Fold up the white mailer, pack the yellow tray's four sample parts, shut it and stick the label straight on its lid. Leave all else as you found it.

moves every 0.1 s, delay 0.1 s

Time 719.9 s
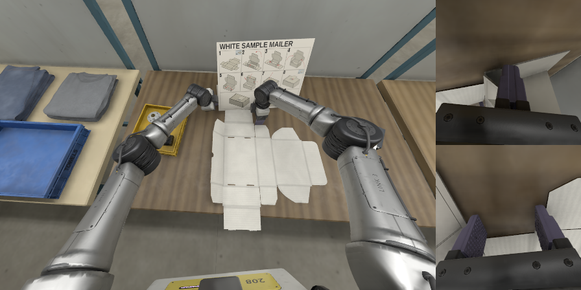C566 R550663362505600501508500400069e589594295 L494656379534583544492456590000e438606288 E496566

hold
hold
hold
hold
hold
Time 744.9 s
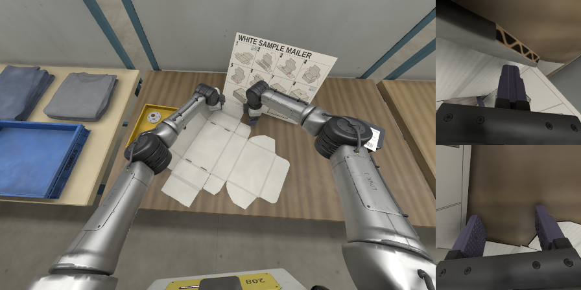C566 R541663361505600501508500400069e584595297 L502656380534583544492456590000e447605289 E496566

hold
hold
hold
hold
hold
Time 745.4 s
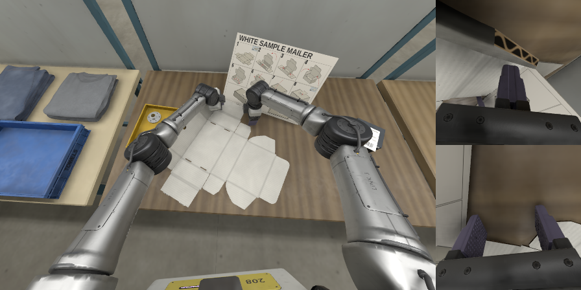C566 R541663361505600501508500400069e584595297 L502656380534583544492456590000e447605289 E496566

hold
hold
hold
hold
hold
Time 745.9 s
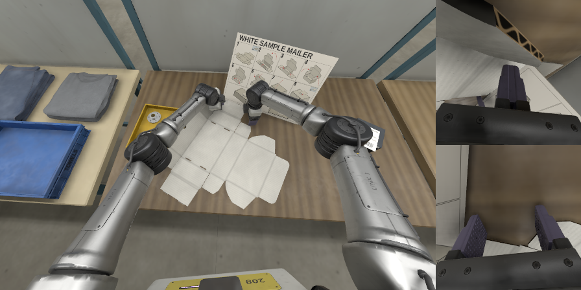C566 R541663361505600501508500400069e584595297 L502656380534583544492456590000e447605289 E496566

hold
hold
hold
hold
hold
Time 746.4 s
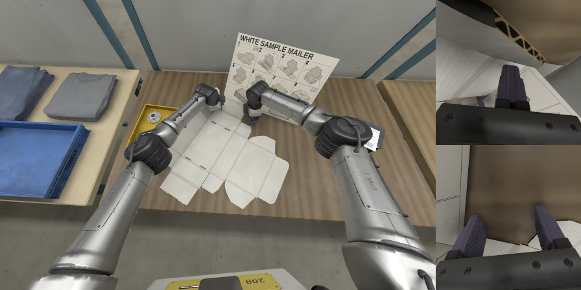C566 R541663361505600501508500400069e584595297 L502656380534583544492456590000e447605289 E496566

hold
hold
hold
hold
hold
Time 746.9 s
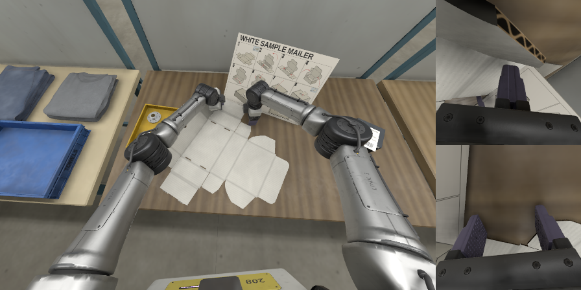C566 R541663361505600501508500400069e584595297 L502656380534583544492456590000e447605289 E496566

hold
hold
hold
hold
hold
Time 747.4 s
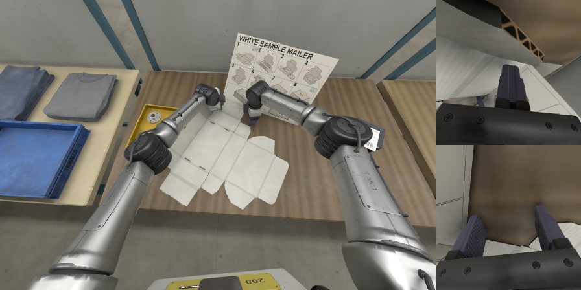C566 R541663361505600501508500400069e584595297 L502656380534583544492456590000e447605289 E496566

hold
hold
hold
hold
L499477500499499500500
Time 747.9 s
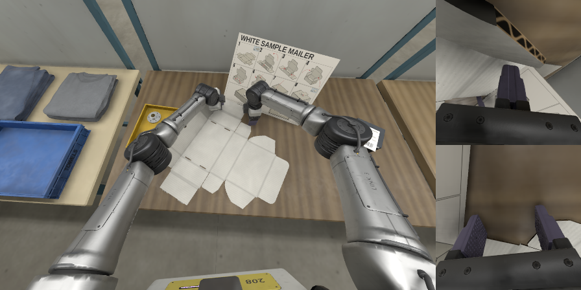C566 R541663361505600501508500400069e584595297 L502656380534583544492456590000e447605289 E496566

L497456499496496499517e482480508
L485459491487489497500
L474477480477483496533
L469488472472479495500
L469491471470478494540
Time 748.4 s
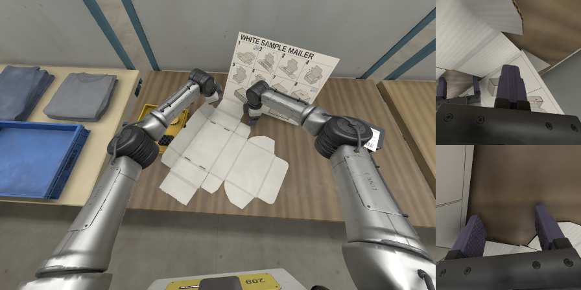C566 R541663361505600501508500400069e584595297 L494641374531590529473479594008e435598291 E496566

L468495471470478494532
L468498471471478495500
L465504468470478495500
L464509467470478494500e472511490
L463512467470478494500e470514487
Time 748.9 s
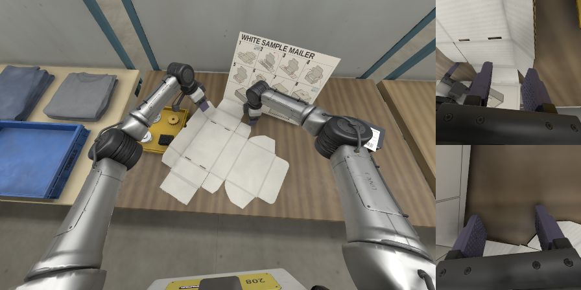C566 R541663361505600501508500400069e584594297 L477640358536593492438530572044e421601288 E496566

L466512469473480495496
L483519477482487497500
L502524487493495499486
L512523493
L511519495500500500488
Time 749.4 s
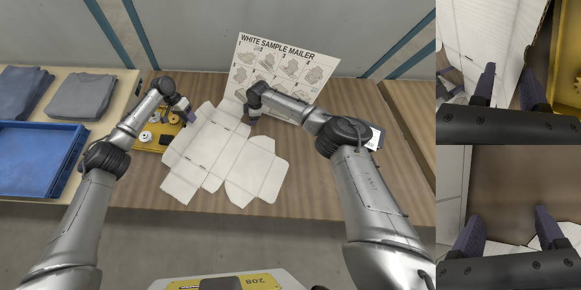C566 R541663361505600501508500400069e585594297 L468649346546585474426553542030e415609283 E496566

L507514496
L504509497500500500479
hold
L501501499
hold
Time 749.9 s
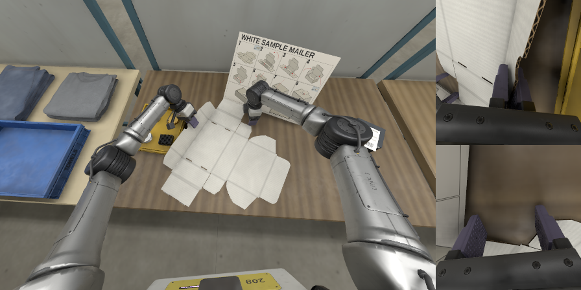C566 R541663361505600501508500400069e584594297 L471654345546585474426553542003e416611282 E496566

hold
L500501500
hold
hold
L500501500500500500500
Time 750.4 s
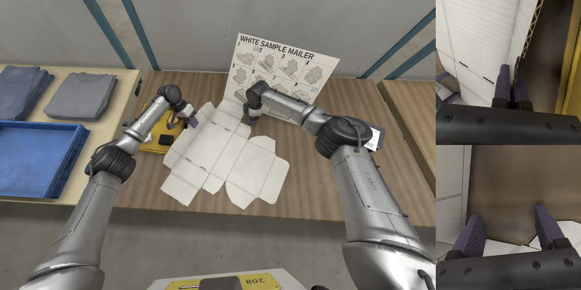C566 R541663361505600501508500400069e584595297 L471654345546585474427553542003e416611282 E496566

hold
hold
hold
hold
L500501499
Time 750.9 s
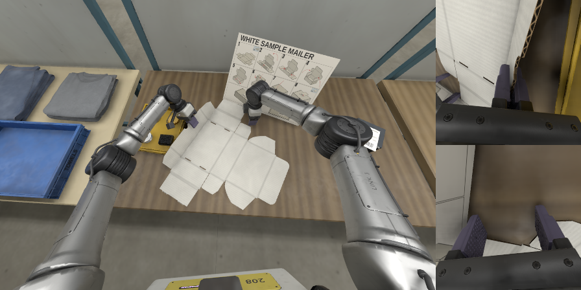C566 R541663361505600501508500400069e584594297 L471654345546585473427553543003e417611282 E496566

hold
hold
hold
hold
hold
